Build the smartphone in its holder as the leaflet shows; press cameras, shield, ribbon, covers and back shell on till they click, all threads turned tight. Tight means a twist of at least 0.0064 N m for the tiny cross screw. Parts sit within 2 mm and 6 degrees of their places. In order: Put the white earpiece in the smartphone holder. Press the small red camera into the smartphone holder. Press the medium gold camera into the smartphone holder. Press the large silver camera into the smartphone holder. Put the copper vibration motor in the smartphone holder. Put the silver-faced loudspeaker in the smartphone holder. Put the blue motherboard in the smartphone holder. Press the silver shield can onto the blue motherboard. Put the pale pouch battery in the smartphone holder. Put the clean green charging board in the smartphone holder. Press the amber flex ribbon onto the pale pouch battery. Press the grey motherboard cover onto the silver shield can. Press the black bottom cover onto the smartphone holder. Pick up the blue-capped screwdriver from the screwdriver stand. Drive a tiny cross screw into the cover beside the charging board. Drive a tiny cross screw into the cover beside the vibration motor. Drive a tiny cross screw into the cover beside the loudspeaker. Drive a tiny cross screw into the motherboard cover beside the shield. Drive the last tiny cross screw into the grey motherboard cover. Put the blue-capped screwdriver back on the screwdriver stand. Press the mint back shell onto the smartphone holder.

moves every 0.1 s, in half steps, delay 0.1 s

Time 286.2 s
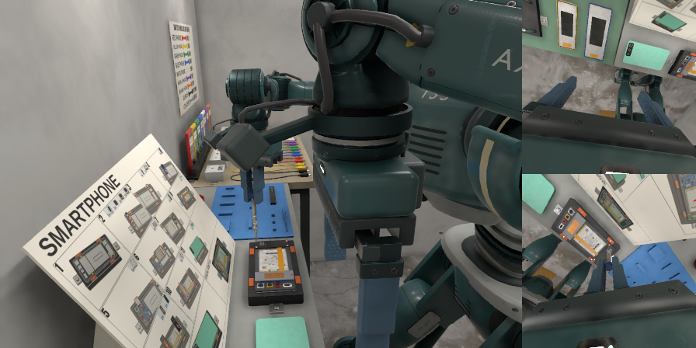C520 R493571411500600499419501559013e508528484 L517549314501600500499500600110e566514260

R501508503501614498500
R502508501501614498500
R502508501501616498500
R502508501501616498500
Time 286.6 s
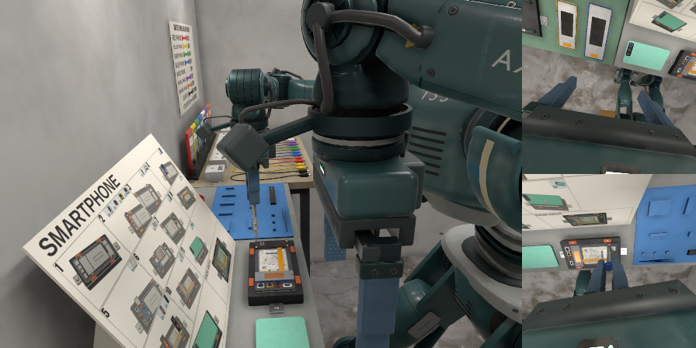C520 R493571411500600499493501600013e508527485 L517549314501600500499500600110e566514260

R502508501499614497500
R502508501499614497500
R502508501501616498500e500494500
R502508501501614498500e502492501 Le498504499
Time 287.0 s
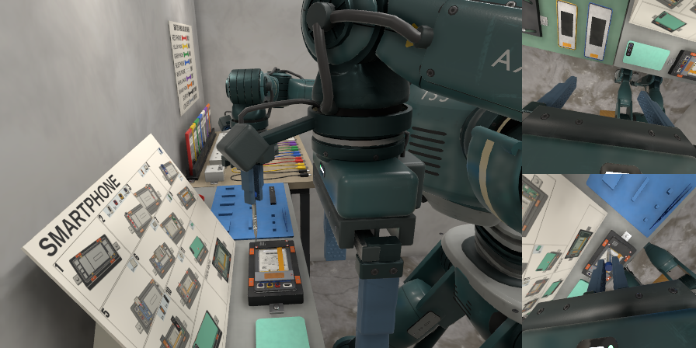C520 R493571411501600499571500570013e508526485 L517549314501600500499500600110e566514260

R500508500501616498500e500496500
R499508502499614497500e502496501
R502508501501616498500
R502508501501616498500
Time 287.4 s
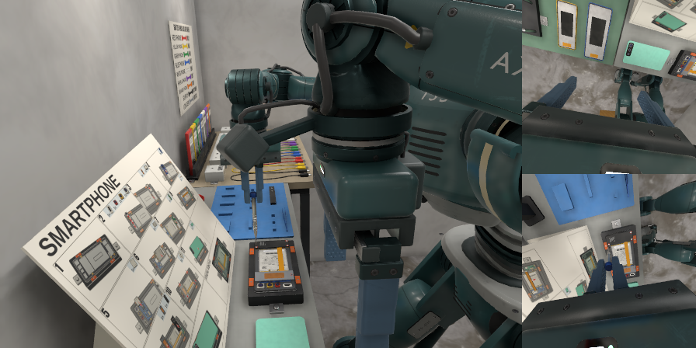C520 R493571411501600499600499502013e509524485 L517549314501600500499500600110e566515260

R502508501501616498500
R500508500501614498500
R502508501501614498500
R502508501501616498500
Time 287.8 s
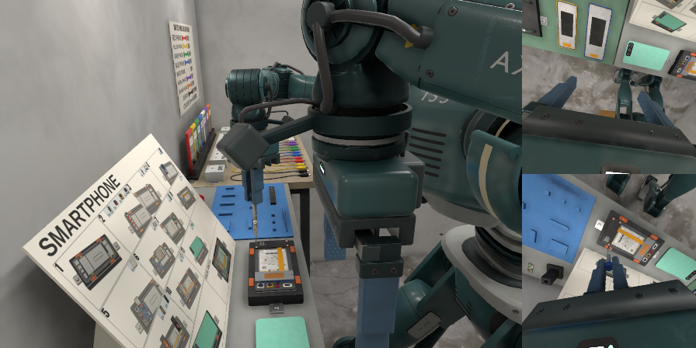C520 R493571411501600499557499418013e509523485 L517549314501600500499500600110e566515260

R501508503501614498500
R501508503501614498500
R502508501501616498500
R500508500501616498500
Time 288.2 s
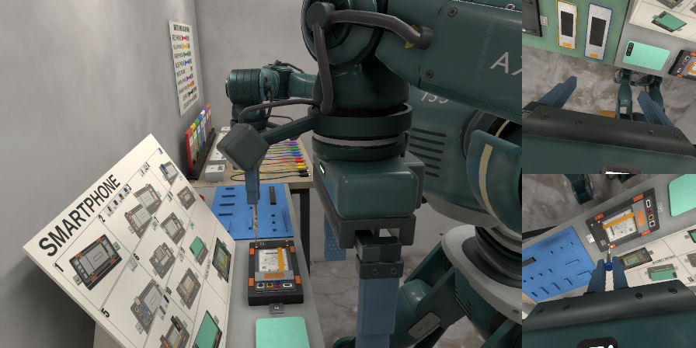C520 R493571411501600499474499403013e509522485 L517549314501600500499500600110e566515260

R500508500501616498500e500492500
R502508501501614498500e502486501
R502508501501608498500
R500504500499568497500
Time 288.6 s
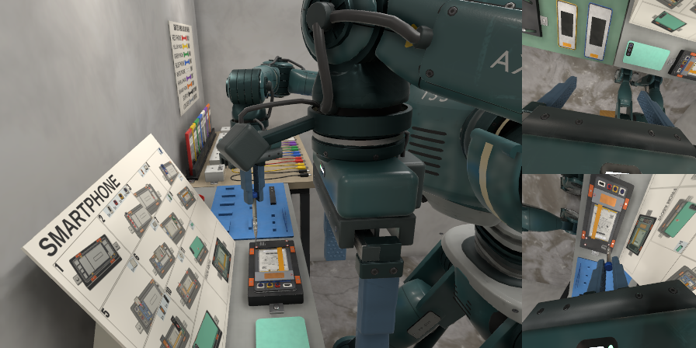C520 R493571411500600499410500457013e509519485 L517549314501600500499500600110e566514260

R499498502
R500490500501504498500
R500484500
R500490500
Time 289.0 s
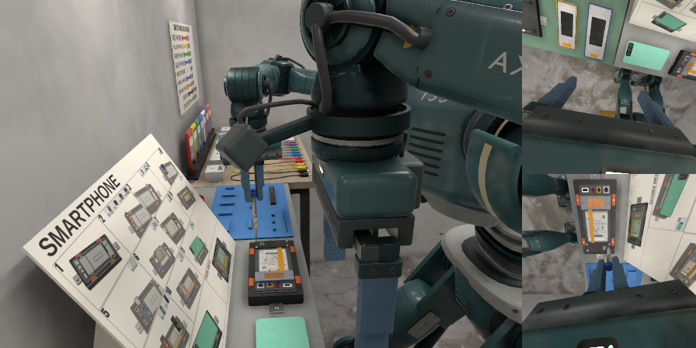C520 R493570411502600499403501476013e509518485 L517549314501600500499500600110e566515260

hold
R500500500
hold
R500500500500492500500
R500500500500454500500
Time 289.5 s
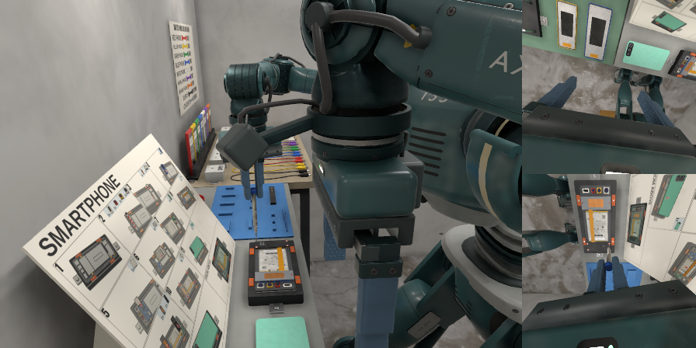C520 R493569411502600499403501476013e509518485 L517549314501600500499500600110e566515260

R498500499499414502500
R498500499499398502500
R500500500500394500500
R500500500500392500500
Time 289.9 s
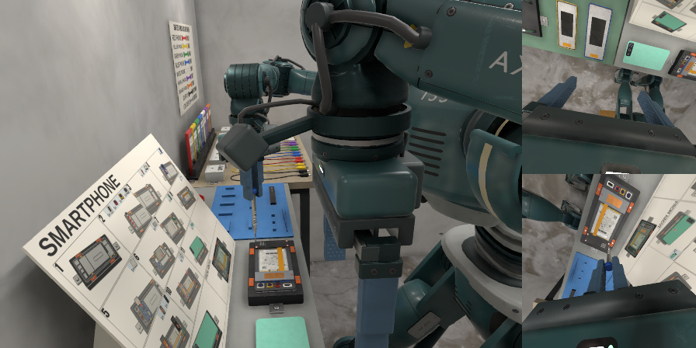C520 R493569411501600499423500437013e509519485 L517549314501600500499500600110e566515260

R497500501500392500500
R499500502499394502500
R500500500497394501500e500504500
R500500500500392500500
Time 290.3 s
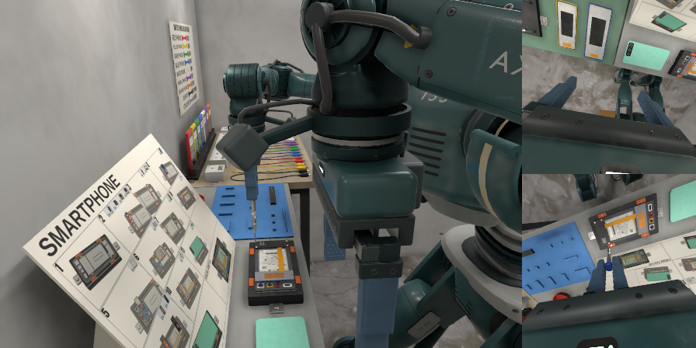C520 R493569411501600499504499400013e509522485 L517549314501600500499500600110e566515260

R498500499500392500500
R498500499500394500500
R500500500500394500500
R500500500499394502500
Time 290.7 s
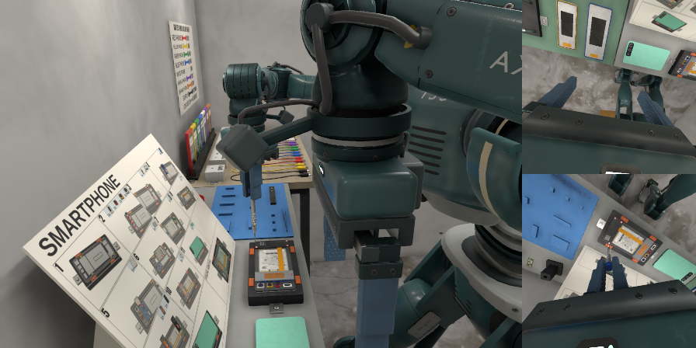C520 R493569411501600499569499428013e508523484 L517549314501600500499500600110e566514260

R500500500499392502500
R500500500500392500500
R500500500500392500500e499500497
R498500499500394500500
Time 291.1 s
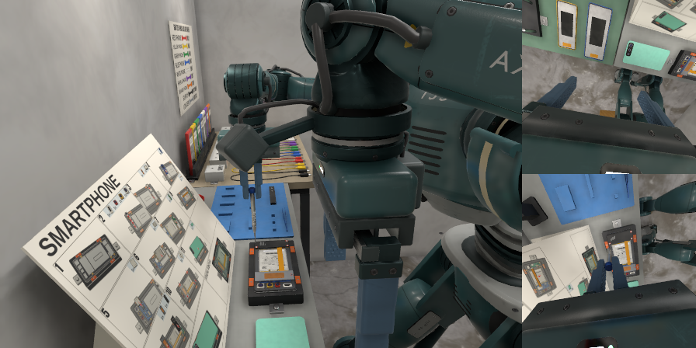C520 R493569411501600499599499512013e508525484 L517549314501600500499500600110e566514260

R497500501500394500500
R500504500500392500500
R500506500500392500500
R500506500500394500500
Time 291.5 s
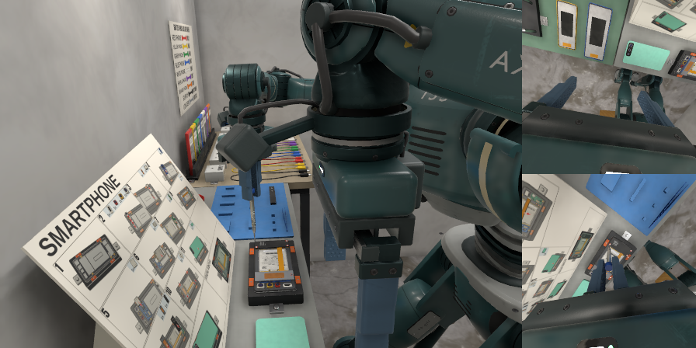C520 R493569411501600499559500581013e508526484 L517549314501600500499500600110e566514260

R500506500500402500500
R502506501500438500500
R503504499500478500500
R503502499
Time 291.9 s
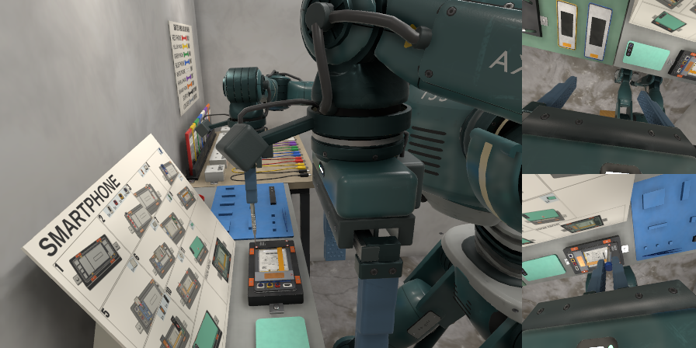C520 R493571411501600499496501600013e508528484 L517549314501600500499500600110e566514260

R503502499
R502504501
hold
R500502500
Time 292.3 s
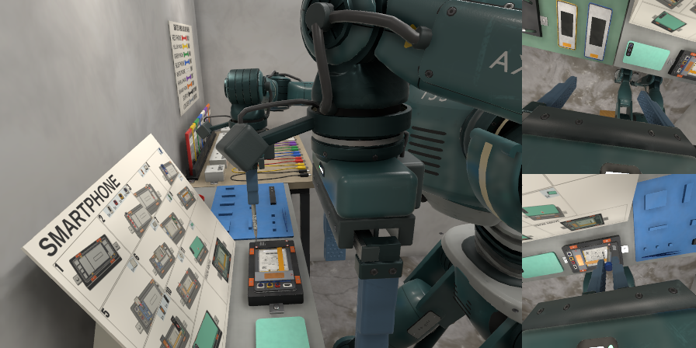C520 R493571411501600499494501600013e508528484 L517549314501600500499500600110e566514260

hold
hold
R496498500
R494494499
R498496499
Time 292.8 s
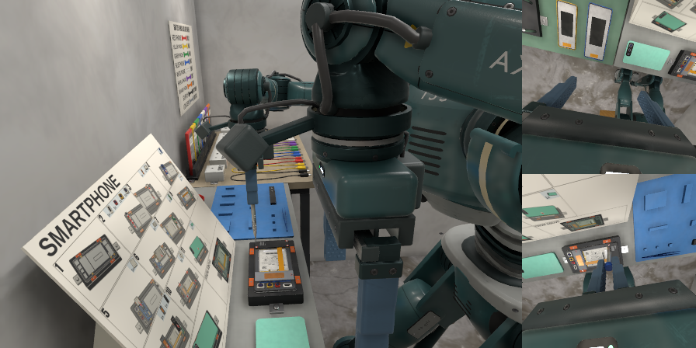C520 R493571411501600499494501600013e508528484 L517549314501600500499500600110e566514260

R502500501
R503502502
R502502501
R501504498
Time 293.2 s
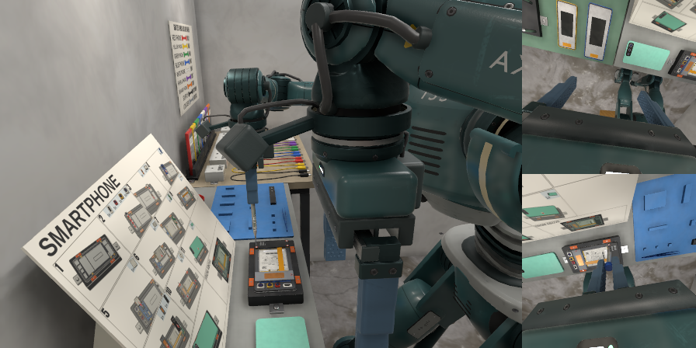C520 R493571411501600499494501600013e508528484 L517549314501600500499500600110e566514260

hold
R500502500
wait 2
R502504501
R502508501500506500500
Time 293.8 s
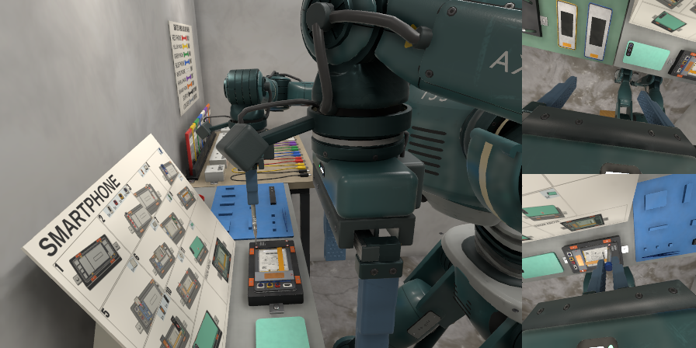C520 R493571411501600499494501600013e508529484 L517549314501600500499500600110e566514260

R502508501500544500500
R502508501501586498500e499496502
R502508501501606498500e502496501
R502508501501610498500e501498503
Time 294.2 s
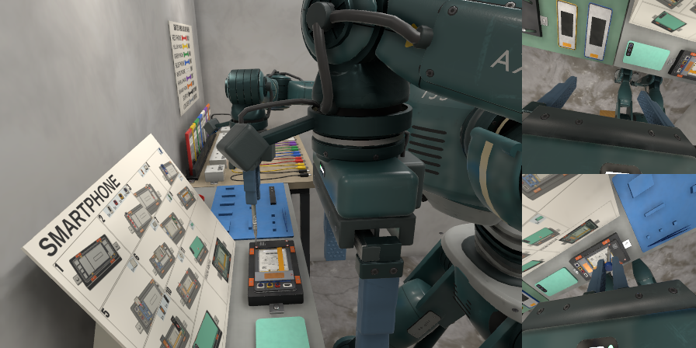C520 R493571411501600499537500593013e508528484 L517549314501600500499500600110e566514260

R502508501499610497500e502496504
R502508501499608497500e501500503
R502508501501610498500
R502508501501610498500
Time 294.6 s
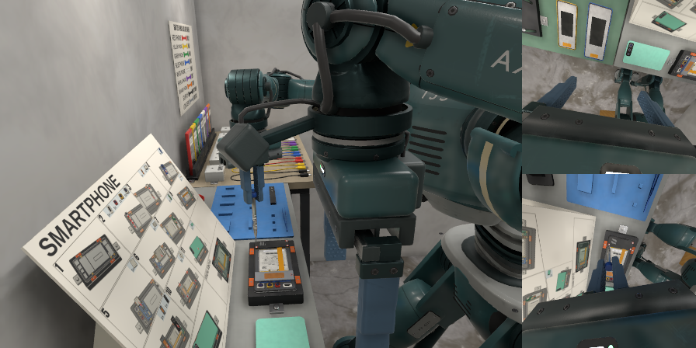C520 R493571411501600499594499535013e508527485 L517548314501600500499500600110e566514260

R502508501501610498500
R500508500501610498500
R500508500501608498500e500494500
R502508501501610498500e500492500 Le499502502
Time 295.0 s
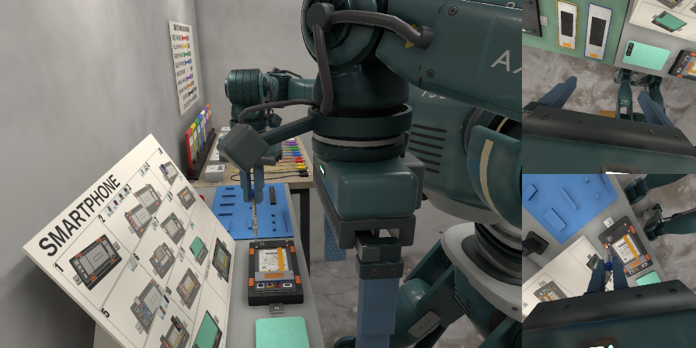C520 R493571411501600499589498455013e508526485 L517549314501600500499500600110e566514260

R502508501501610498500e502492501
R502508501501610498500e500500500
R502508501501610498500e500498500
R502508501501610498500
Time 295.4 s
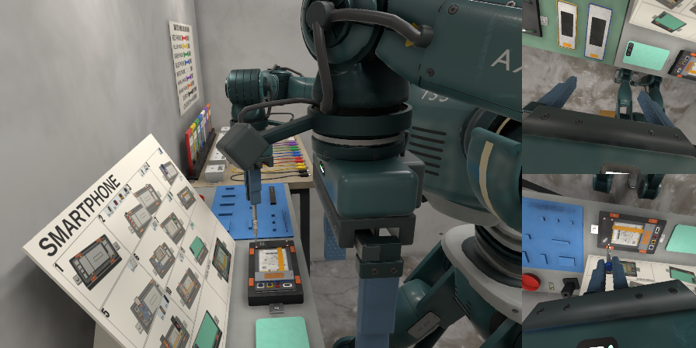C520 R493571411501600499526499403013e509525485 L517548314501600500499500600110e566514260

R500508500501608498500
R500508500501610498500
R500508500501610498500
R500506500501604498500
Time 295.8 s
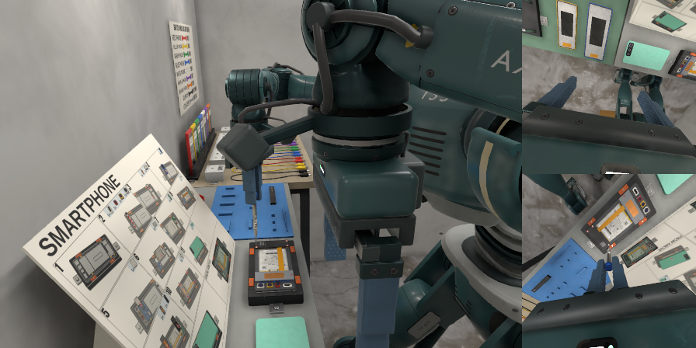C520 R493571411501600499456499410013e509523485 L517549314501600500499500600110e566514260

R500502500501564498500
R500496500501522498500
R500490500
R500484500
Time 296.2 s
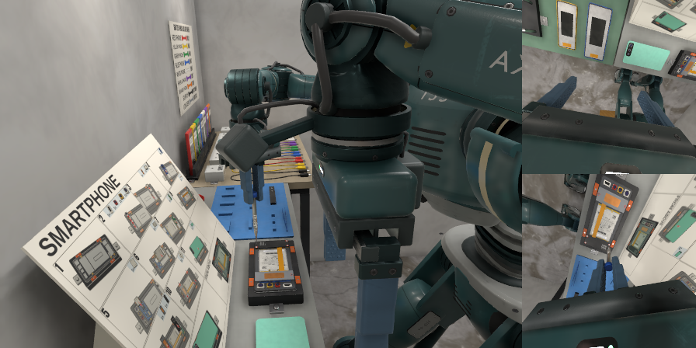C520 R493571411502600499419501442013e509523485 L517549314501600500499500600110e566514260

hold
R500496500
hold
hold
R501494510499494502500
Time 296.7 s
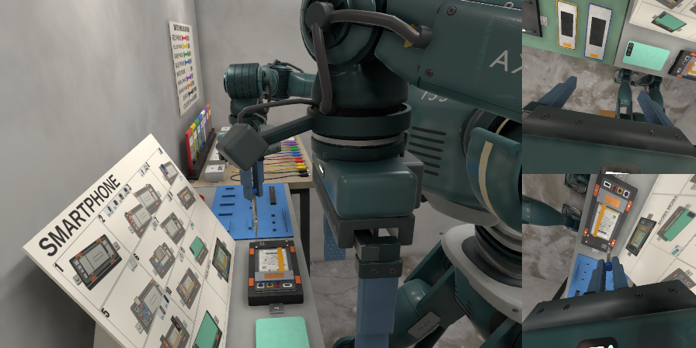C520 R493569411502600499419501442013e509522485 L517549314501600500499500600110e566514260

R502490524499484502500
R507492555500460500500
R511498586500436500500
R514502602500424500500
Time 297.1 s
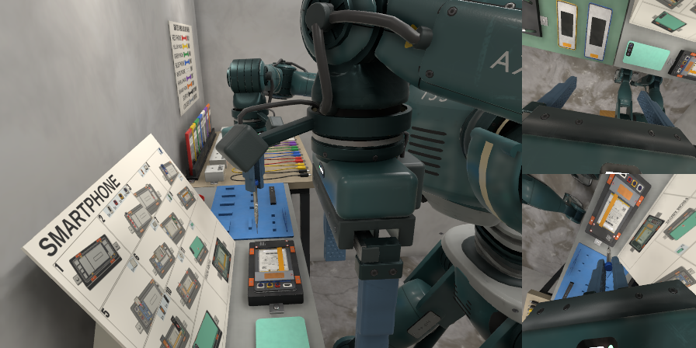C520 R494567417501600499429500430013e512522490 L517549314501600500499500600110e566514260

R513502606500420500500
R513502606502418501500
R513502606502418501500e582508570
R513502606500418500500e589506565
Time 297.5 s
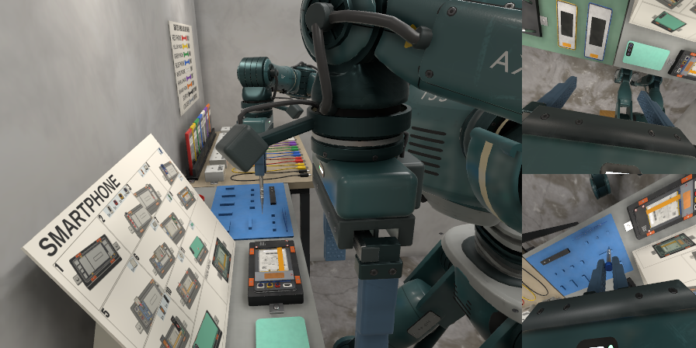C520 R497568443500600499489499401013e527525509 L517549314501600500499500600110e566514260

R513500606501418498500e590504556
R513500606502418501500
R513502606502418501500
R513502606500418500500
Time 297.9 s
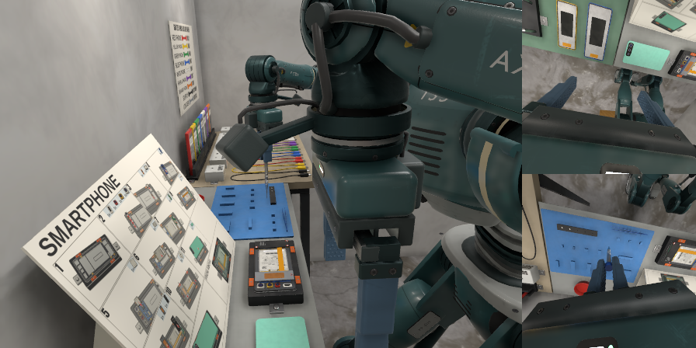C520 R500568467500600499548499412013e547526521 L517549314501600500499500600110e566514260

R511502607500418500500
R510508599500422500500
R511514586502430501500
R507522551502458501500
